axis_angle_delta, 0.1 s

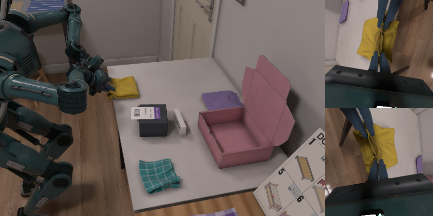R 448 -46 40, 67 32 -67, 71 0 71, 5. L 440 41 36, 68 -36 -64, -69 -1 -72, 7. Base. Camera 385 -1210 830, 20 76 -61, 97 -23 3

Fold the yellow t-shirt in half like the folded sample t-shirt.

right position: 0.0 0.0 0.0; rotation: 0.06 1.00 0.00 0.5; gripper: 1.9
left position: 0.1 0.1 0.6; gripper: 0.7
